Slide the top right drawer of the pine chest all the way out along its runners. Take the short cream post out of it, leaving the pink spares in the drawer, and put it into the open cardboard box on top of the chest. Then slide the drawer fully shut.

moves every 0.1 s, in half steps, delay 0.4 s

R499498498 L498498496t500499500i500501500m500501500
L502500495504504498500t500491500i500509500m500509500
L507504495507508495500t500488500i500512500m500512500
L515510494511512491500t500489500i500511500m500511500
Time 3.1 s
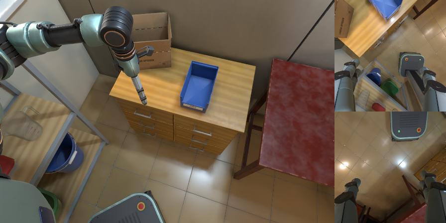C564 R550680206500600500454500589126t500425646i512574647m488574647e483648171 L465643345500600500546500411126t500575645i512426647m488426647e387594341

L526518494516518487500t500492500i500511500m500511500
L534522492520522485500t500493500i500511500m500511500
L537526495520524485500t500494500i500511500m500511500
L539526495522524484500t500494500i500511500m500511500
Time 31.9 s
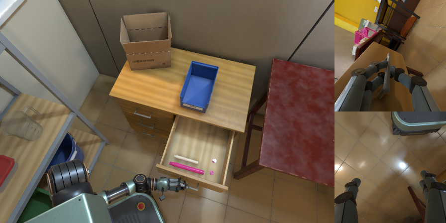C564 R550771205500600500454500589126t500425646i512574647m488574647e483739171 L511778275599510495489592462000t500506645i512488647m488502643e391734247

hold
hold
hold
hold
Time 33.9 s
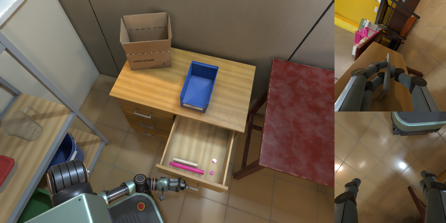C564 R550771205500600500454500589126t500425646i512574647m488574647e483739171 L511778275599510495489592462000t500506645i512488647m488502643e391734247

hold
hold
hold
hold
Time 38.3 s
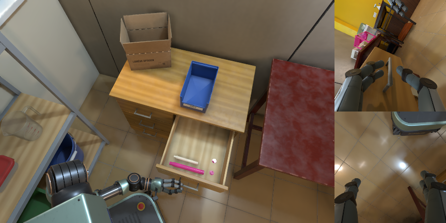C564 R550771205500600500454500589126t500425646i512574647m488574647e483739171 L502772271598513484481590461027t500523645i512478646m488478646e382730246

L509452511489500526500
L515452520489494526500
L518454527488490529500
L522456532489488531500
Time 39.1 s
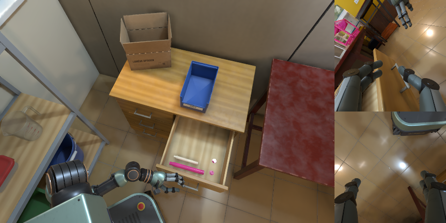C564 R550771205500600500454500589126t500425646i512574647m488574647e483739171 L504752275586546478450569448033t500526645i512476646m488475646e385732248

L527482543492484532500
L527488545493482531500
L526498541495482530500
L526502541493484531500
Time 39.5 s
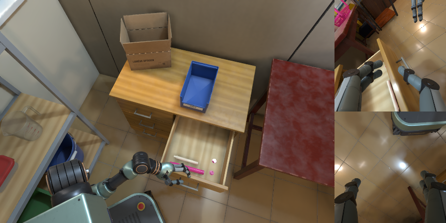C564 R550771205500600500454500589126t500425646i512574647m488574647e483739171 L510746284575564483442552437033t500526645i512476646m488475646e403739257

L524510537493484531500
L524518536496482532500
L525524533498484531500
L523530529498484531500
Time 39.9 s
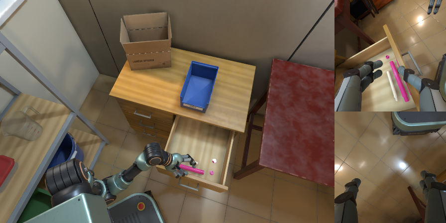C564 R550771205500600500454500589126t500425646i512574647m488574647e483739171 L516746294560579488440534427033t500526645i512476646m488475646e422740267

L520536526496482532500
L520540522498482531500
L519544520501484532500
L520546516501484532500
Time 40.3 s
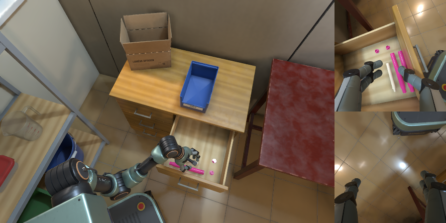C564 R550771205500600500454500589126t500425646i512574647m488574647e483739171 L521752301540591492444518419033t500526645i512476646m488475646e437738272

L517548510500482530500
L516548506502482530500
L516550502504484531500
L516550496506484530500
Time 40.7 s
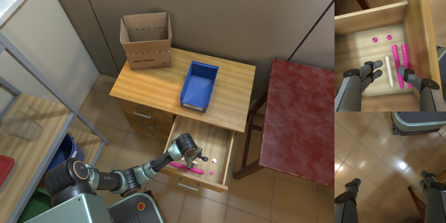C564 R550771205500600500454500589126t500425646i512574647m488574647e483739171 L525762306517598494453503412033t500526645i512476646m488475646e449733275

L512548493507484527500
L510544492508486525500
L505530491505490517500
L502518495505494511500
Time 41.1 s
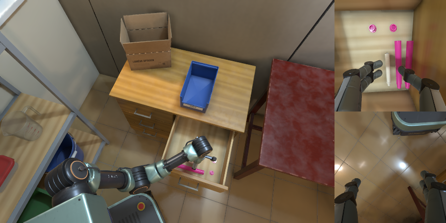C564 R550771205500600500454500589126t500425646i512574647m488574647e483739171 L528773307494600497465495407033t500526645i512476646m488475646e460727277

L499510498
L499502498
hold
hold
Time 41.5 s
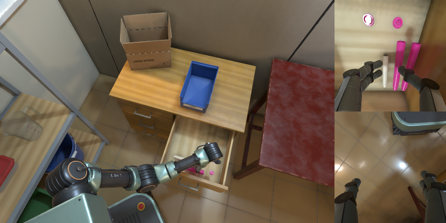C564 R550771205500600500454500589126t500425646i512574647m488574647e483739171 L529781305479598500473495404033t500526645i512476646m488475646e467721278

L497514519506502498500
L495528535512504497500
L492534532512504497500
L493534520507502497500
L493532509
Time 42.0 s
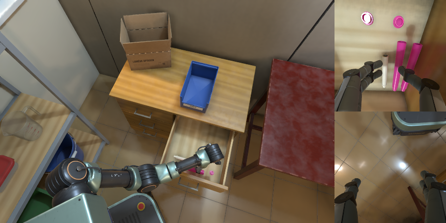C564 R550771205500600500454500589126t500425646i512574647m488574647e483739171 L529782306479598501473496404033t500526645i512476646m488475646e467721278

L493528503502500499500
L494516502
hold
hold
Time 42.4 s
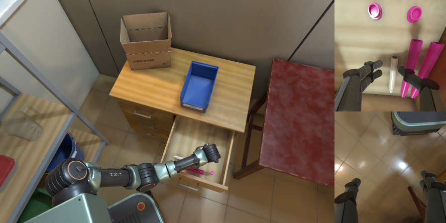C564 R550771205500600500454500589126t500425646i512574647m488574647e483739171 L528790312481598509471503404033t500526645i512476646m488475646e465722280

Lt500496500i500504500m500503500
L499498498t500495500i500505500m500504500
Lm500504500
Lt500495500i500505500m500504500
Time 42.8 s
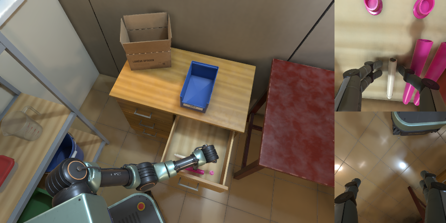C564 R550771205500600500454500589126t500425646i512574647m488574647e483739171 L528793312481598509471503404033t500526645i512476646m488475646e465722280

Lt500495500i500505500m500504500
Li500505500m500504500
Lt500495500i500505500m500504500
Lt500496500i500505500m500504500
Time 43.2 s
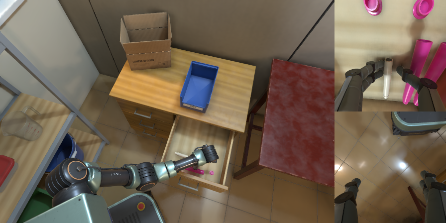C564 R550771205500600500454500589126t500425646i512574647m488574647e483739171 L528793312481598509471503404025t500521645i512480646m488479646e465722280

Lt500501500i500501500m500504500
Lt500501500m500504501
Lm500504501
Lt500498500i500502500m500500499
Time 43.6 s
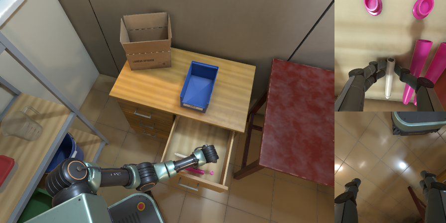C564 R550771205500600500454500589126t500425646i512574647m488574647e483739171 L528793312481598509471503404015t500516645i512485647m488483646e465722280

Lt500493498i500505498m500503498
Lt500489496i500509497m500506497
Lt500487494i500510496m500509496
Li500510496
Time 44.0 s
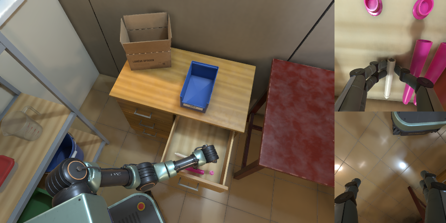C564 R550771205500600500454500589126t500425646i512574647m488574647e483739171 L528793312481598509471503404014t500517646i512485647m488487647e465722280

Lt500488495i500511496m500509497
hold
hold
L498480494
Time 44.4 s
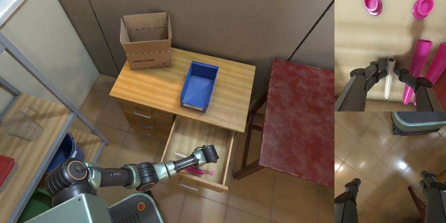C564 R550771205500600500454500589126t500425646i512574647m488574647e483739171 L528793312481598509471503404011t500515645i512487646m488487646e465722280

L497462493
L497440499502500499500
L499420513507498497500
L501412532515496494500
L500412548521496493500
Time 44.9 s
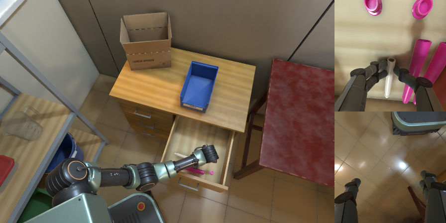C564 R550771205500600500454500589126t500425646i512574647m488574647e483739171 L527790312481598509471503404010t500515645i512487646m488487646e464723278

L499410555525494492500
L495408554525494492500
L489410552525494492500
L486412556526494489500
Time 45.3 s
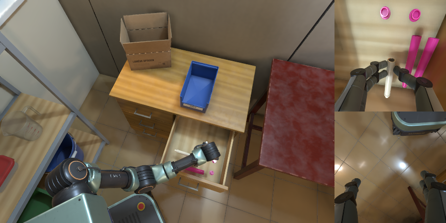C564 R550771205500600500454500589126t500425646i512574647m488574647e483739171 L528774316484597516473512404010t500515645i512487646m488487646e464724277

L485414556526494489500
L481414558524494490500
L478416557524494490500
L475416560524494490500
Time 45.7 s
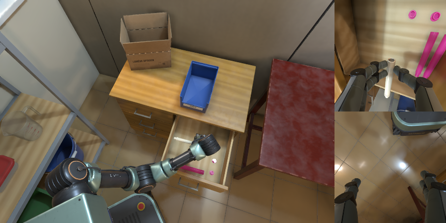C564 R550771205500600500454500589126t500425646i512574647m488574647e483739171 L526754329490594534479531407010t500515645i512487646m488487646e464724278

L474418561524494490500
L472418564522494491500
L472422564520494491500
L470424567520492491500
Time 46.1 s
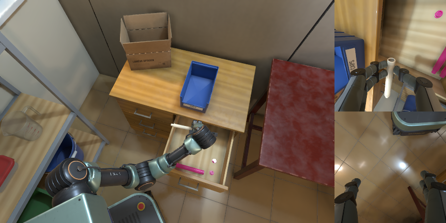C564 R550771205500600500454500589126t500425646i512574647m488574647e483739171 L522735342495586550486549414010t500515645i512487646m488487646e463723282

L470428569518492490500
L469430571516492491500
L468434574516492491500
L468436579514492492500
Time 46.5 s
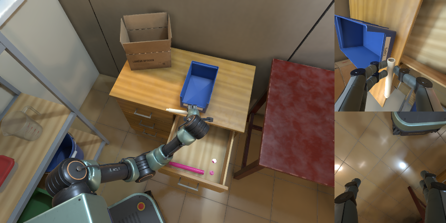C564 R550771205500600500454500589126t500425646i512574647m488574647e483739171 L516718356498577563494563423010t500515645i512487646m488487646e462721292

L466438579512492493500
L466440579510492494500
L465442582510490492500
L465444582510490492500
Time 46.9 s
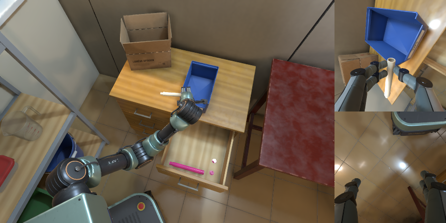C564 R550771205500600500454500589126t500425646i512574647m488574647e483739171 L510703373499569572503572431010t500515645i512487646m488487646e458716308

L464446580507492491500
L463446583507492491500
L461448583507492491500
L459450582506492489500
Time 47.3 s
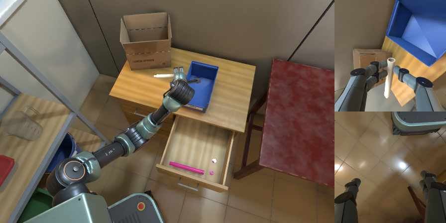C564 R550771205500600500454500589126t500425646i512574647m488574647e483739171 L502690391498564577512576437010t500515645i512487646m488487646e453707323

L457452583504492488500
L457454583504490488500
L457458583505490485500
L455462584504490483500
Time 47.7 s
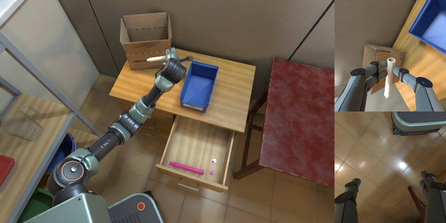C564 R550771205500600500454500589126t500425646i512574647m488574647e483739171 L494679410497561580522578441010t500515645i512487646m488487646e447697334

L449466586503488481500
L447474585503488477500
L450488573501488476500
L455498558499486477500
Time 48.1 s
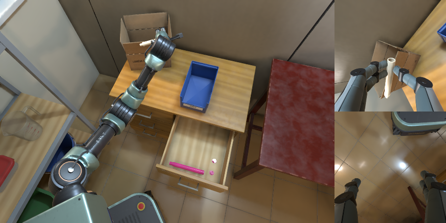C564 R550771205500600500454500589126t500425646i512574647m488574647e483739171 L485670429497559581534576445010t500515645i512487646m488487646e442685341

L470502537499488481500
L481502521501492487500
L490500508
hold
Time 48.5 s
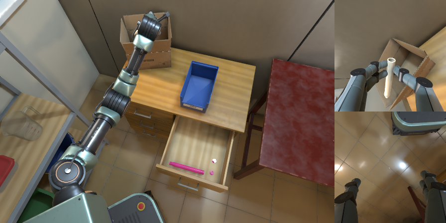C564 R550771206500600500454500589126t500425646i512574647m488574647e483739171 L474666447499559580552569449010t500515645i512487646m488487646e438676345

L498498496500500500500
hold
hold
hold
